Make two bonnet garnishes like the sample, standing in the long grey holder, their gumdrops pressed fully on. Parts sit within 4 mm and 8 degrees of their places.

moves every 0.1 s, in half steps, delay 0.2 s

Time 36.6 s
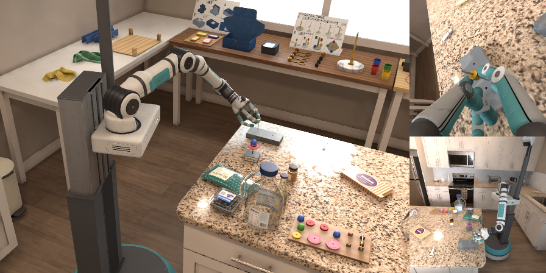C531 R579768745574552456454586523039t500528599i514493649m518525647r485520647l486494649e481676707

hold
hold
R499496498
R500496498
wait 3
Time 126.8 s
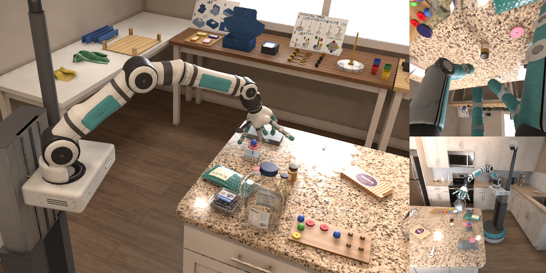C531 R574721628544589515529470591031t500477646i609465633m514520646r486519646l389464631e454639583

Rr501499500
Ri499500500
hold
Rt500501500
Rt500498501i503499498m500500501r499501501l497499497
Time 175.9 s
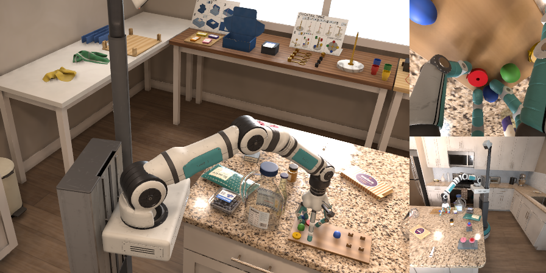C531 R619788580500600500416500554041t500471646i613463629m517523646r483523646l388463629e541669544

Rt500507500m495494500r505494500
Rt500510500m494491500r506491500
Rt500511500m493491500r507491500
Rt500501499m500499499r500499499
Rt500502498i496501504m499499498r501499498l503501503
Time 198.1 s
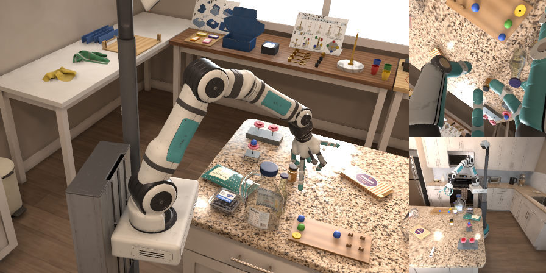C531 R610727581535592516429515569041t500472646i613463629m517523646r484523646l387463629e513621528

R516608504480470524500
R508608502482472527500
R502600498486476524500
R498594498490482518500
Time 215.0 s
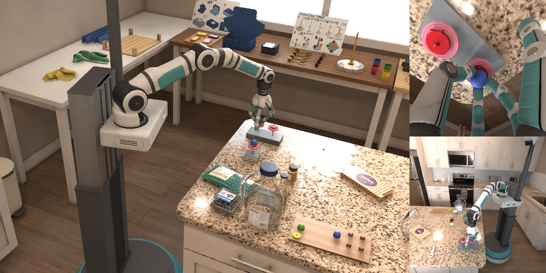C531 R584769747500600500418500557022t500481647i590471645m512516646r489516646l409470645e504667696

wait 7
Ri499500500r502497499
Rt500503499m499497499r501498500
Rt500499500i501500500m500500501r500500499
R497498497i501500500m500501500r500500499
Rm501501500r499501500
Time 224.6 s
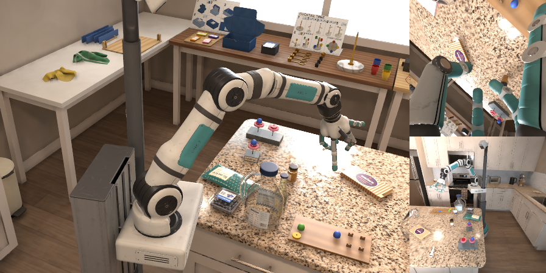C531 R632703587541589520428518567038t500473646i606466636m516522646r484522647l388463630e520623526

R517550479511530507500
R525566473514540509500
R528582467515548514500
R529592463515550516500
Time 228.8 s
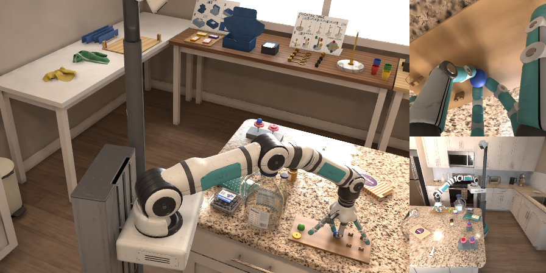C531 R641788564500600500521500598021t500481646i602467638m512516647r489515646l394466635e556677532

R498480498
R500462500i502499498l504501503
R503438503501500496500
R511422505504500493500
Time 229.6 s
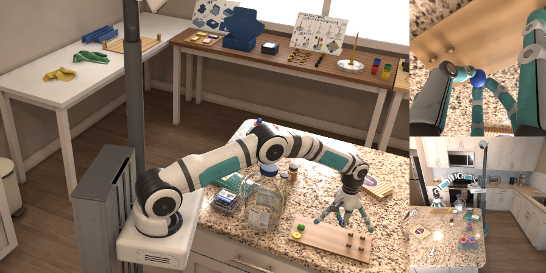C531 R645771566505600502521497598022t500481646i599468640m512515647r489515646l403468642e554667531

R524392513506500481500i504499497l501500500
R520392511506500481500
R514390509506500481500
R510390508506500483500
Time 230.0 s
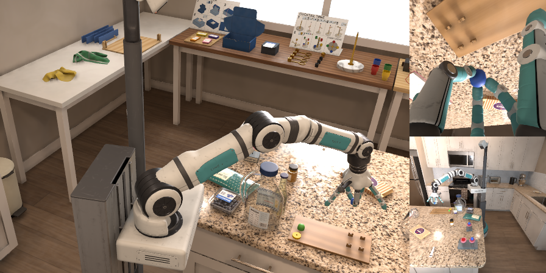C531 R652748570519598507520490597022t500481646i599468640m512515647r489515646l402468641e549656530

R504390509508500483500
R498392508508500483500
R493398505506500483500
R491410502505500485500
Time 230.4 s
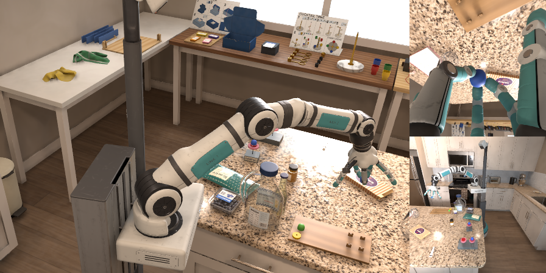C531 R655724573531594512519482597022t500481646i600468640m512515647r489515646l404469641e543644528

R492434500505500489500
R494456501504500493500
R494478499
R496492499
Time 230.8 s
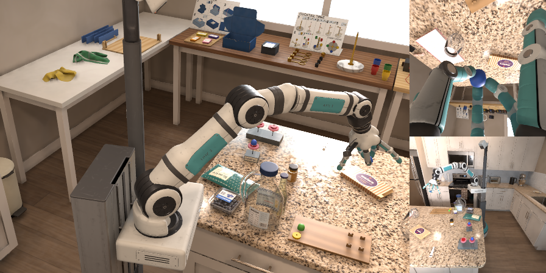C531 R655705574542590515516476596022t500481646i600468640m512515647r489515646l404469641e535634525

hold
hold
hold
B495502500
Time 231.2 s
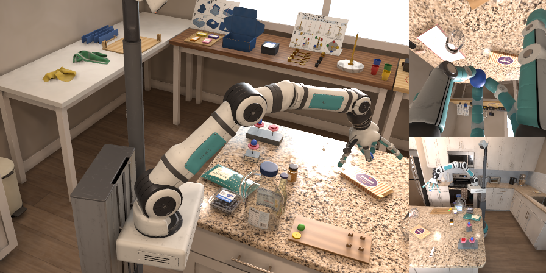C531 R655703574543589516516475596022t500481646i600468640m512515647r489515646l404469641e534633525

R497496497 B488505500
B479508500
B471511500
B464514499
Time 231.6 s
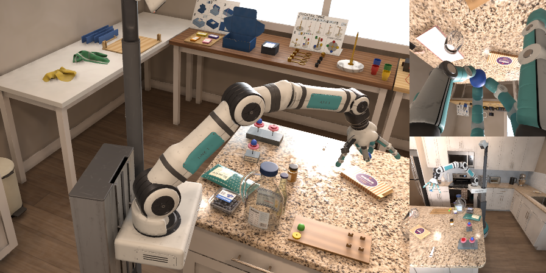C531 R652703576543589516516475596022t500481646i600468640m512515647r489515646l404469641e532633526

B457517499
B452519499
B447521499
B443523499
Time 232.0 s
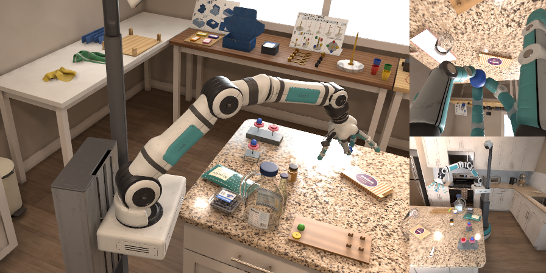C531 R636703585543589516516475596022t500481646i600468640m512515647r489515646l404469641e518633534

B441524499
B440524500
B439524500
B440523499
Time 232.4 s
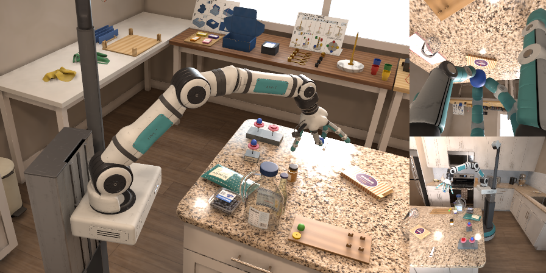C531 R613703598543589516516475595022t500481646i600468640m512515647r489515646l404469641e495633548

B443522499
B447521499
B451520499
B456518499
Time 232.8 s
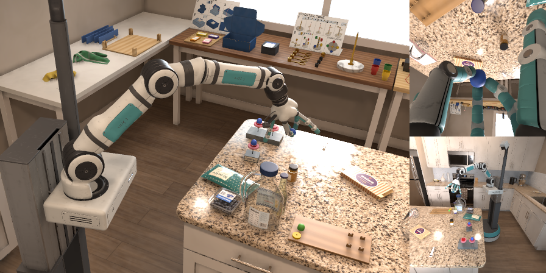C531 R590703612543589516517475595022t500481646i600468640m512515647r489515646l404469641e472633562

B463515500
Rm497497497r502498499 B470511500
B478508500
B487505500
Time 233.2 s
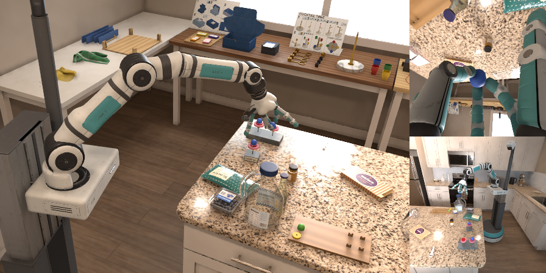C531 R573703622543589516517475595022t500481646i600468640m512515647r489515646l404469641e454633573

B495503500
B500505500
B503511500
B505520500
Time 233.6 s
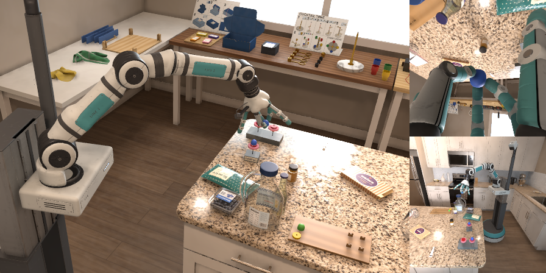C531 R569703625543589516517475595022t500481646i600468640m511516646r489515646l404469641e448633577

B507528500
B509536499
B511543499
B512549500
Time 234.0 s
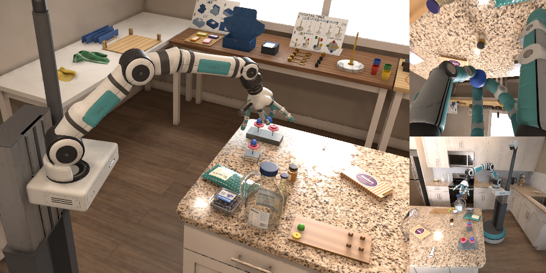C531 R574703636543589516517475595022t500481646i600468640m511516646r489515646l404469641e453633588

Rm498497499 B513554500
B514559500
B516563500
B516565500
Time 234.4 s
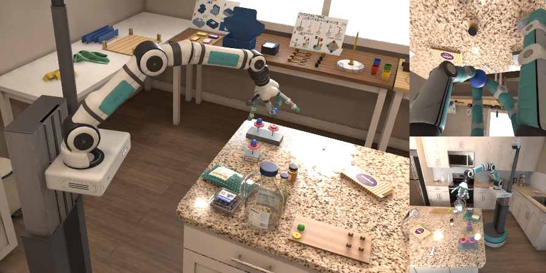C531 R582703655543589516517475595022t500481646i600468640m511516646r489515646l404469641e460633604

B517567500
B517568500
B517568500
B516566500
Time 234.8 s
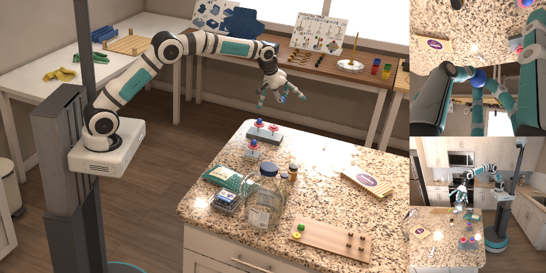C531 R595703682543589516517475595022t500481646i600468640m512516646r489515646l404469641e472633630

B516564500
B515561500
B514556499
B513551499
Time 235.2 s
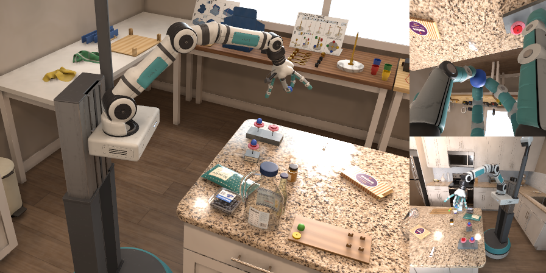C531 R607703709543589516517475595022t500481646i600468640m512516646r489515646l404469641e484633657

B511545500
B509539500
B508532500
B506524500
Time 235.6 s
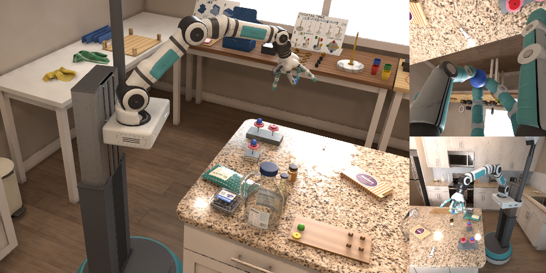C531 R616703729543589515517475595022t500481646i600468640m512516646r489515646l404469641e494633679

B504515500
Rr502497498 B502507500
hold
hold
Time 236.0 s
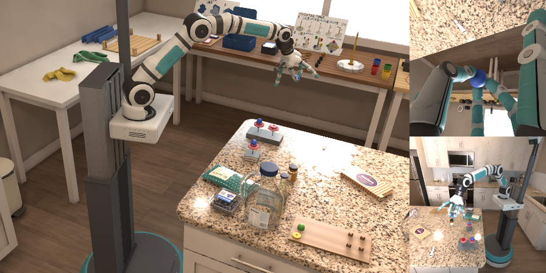C531 R620703738543589515517475595022t500481646i600468640m512516646r489515646l404469641e498633689

hold
hold
hold
hold
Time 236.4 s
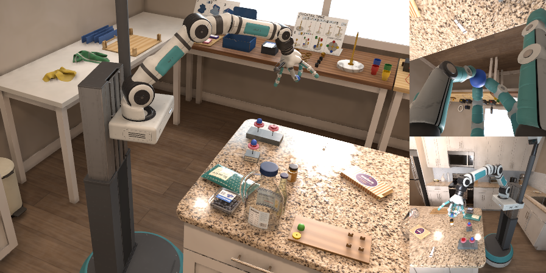C531 R620703737543589516517475595022t500481646i600468640m512516646r489515646l404469641e498633689

hold
R488516499500500502500
R481540502499500504500
R472566504498500508500
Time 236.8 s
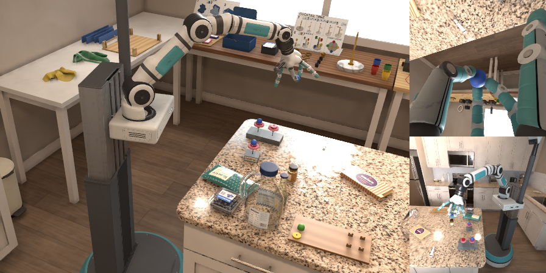C531 R620703738543589516517475595022t500481646i600468640m512516646r489515646l404469641e499633690

R463586502495500513500
R459600501491500523500
R459608501489500530500
R461610500488500536500
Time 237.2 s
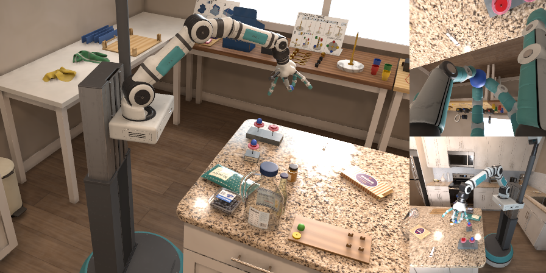C531 R613720739535593513519480596022t500481646i600468640m512516646r489515646l404469641e499634691

R462606498486500538500
R464596496487500532500
R470586496491500525500
R480564496495500513500
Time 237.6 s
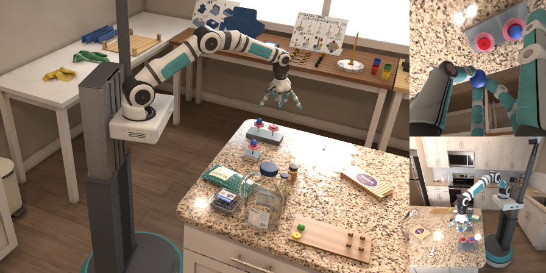C531 R605744739509600503523495597022t500481646i600468640m512516646r489515646l404469641e508647696

R490544498499500506500
R494520499
R497506497
hold
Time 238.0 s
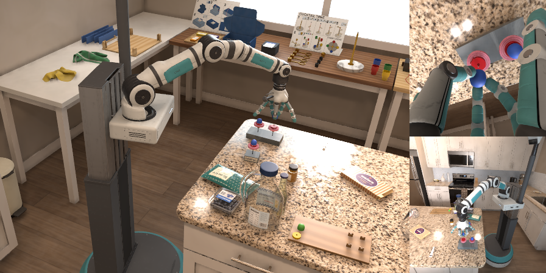C531 R601757738500600500523500597022t500481646i600468640m512516646r489515646l404469641e513658699

hold
R500512500
R502528502
R502534502
R500526502
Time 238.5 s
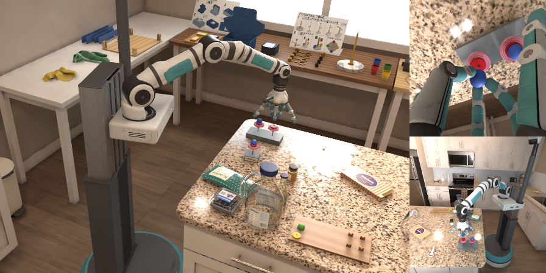C531 R601758738500600500523500597022t500481646i600468640m512516646r489515646l404469641e514659699

R498512500
hold
hold
R497502497
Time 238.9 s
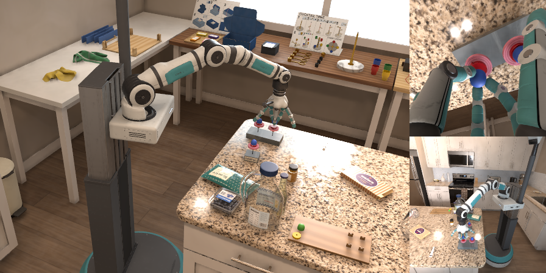C531 R602765739500600500523500597022t500481646i600468640m512516646r489515646l404469641e515663700

R497508497
R497510497
R497510497
R497512497
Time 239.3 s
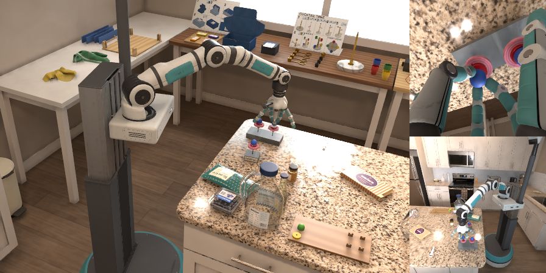C531 R602766739500600500523500597022t500481646i600468640m512516646r489515646l404469641e515664700

R497512497
R497508497
hold
Rt499505498r503496498l501501501
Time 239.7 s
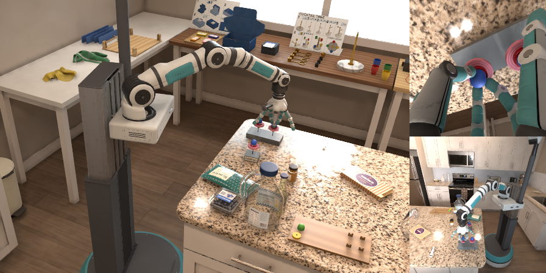C531 R602769739500600500523500597022t500481646i600468640m512516646r489515646l404469641e516665700

Rt499506497i502499498m497496498r504496498l503501502
R494502499t499506497i501499499l505502503
R494498501t499506497i501500499l505502503
R493494503t499505498l504501502
R492490507t499505497r504495497l503501501
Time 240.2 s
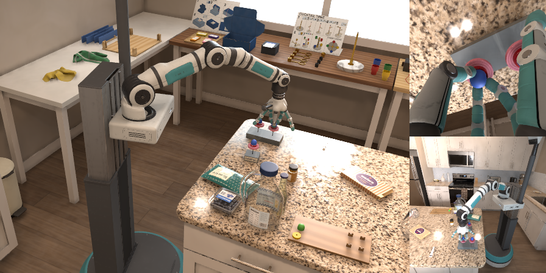C531 R602769739500600500523500597022t500482646i598468641m512516646r489515646l407470643e516665700

R492488509
R493490505
hold
hold
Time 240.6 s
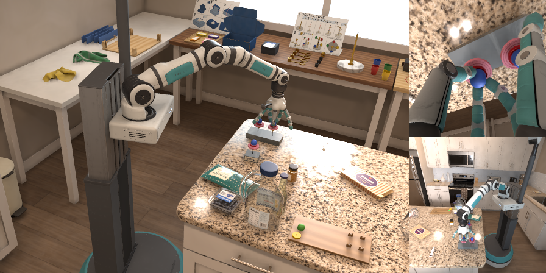C531 R601767740500600500523500597022t500482646i596469643m512516647r489515646l410471645e515664701

R498500500t499505498i504499497m496495497
R500506502
R500508502
R498506500
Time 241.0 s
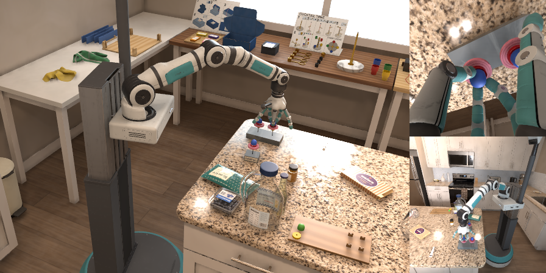C531 R601768741500600500523500597022t500482646i596469643m512516647r489515646l410471645e515664701

R497504495
R498504489
R501502488
R501500486
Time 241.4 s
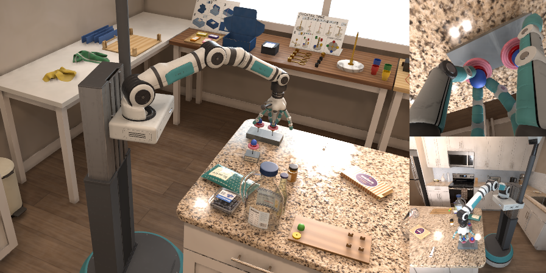C531 R601769740500600500523500597022t500482646i595470643m512516646r489515646l410471645e516665701

R501500488
R500500490
hold
hold
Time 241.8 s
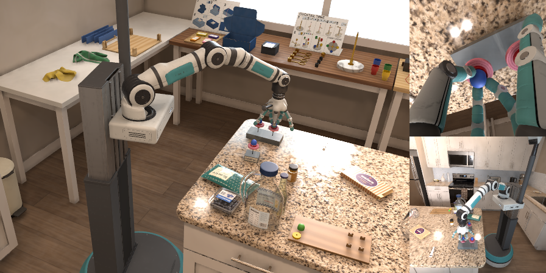C531 R602769738500600500523500597021t500481646i595470643m512515646r489515646l410471645e516665700

hold
Rt500503499i502499499m498498499r502498499
Rt500501500i501500500m500500501r501500500
Rt500499500m500501500r500501500
Rm501501500r499501500
Rt500499499
Rt500498500i502499499m501501500r499501500l498500499
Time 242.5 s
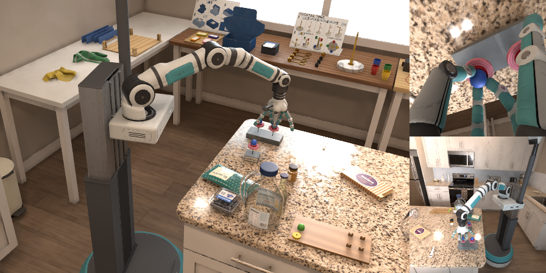C531 R602769738500600500523500597023t500480647i595470643m512516647r489516646l410471645e516665700

Rt500495500i505498496m503504500r497504500l495498497
Rt500491500i510496493m505508500r495507500l488496493
Rt500489500i512496491m506509500r493510500l487495492
Rl484495490
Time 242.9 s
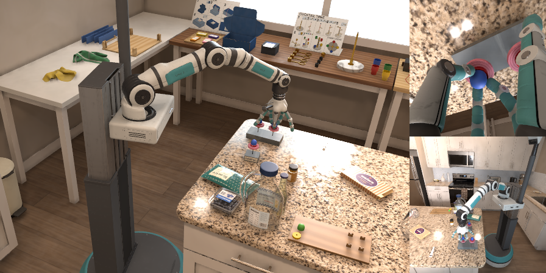C531 R602769738500600500523500597027t500478646i595470643m514518646r487517646l409471644e516665700

Ri506498495l488496491
hold
Rl496499496
Ri504499497l498499498
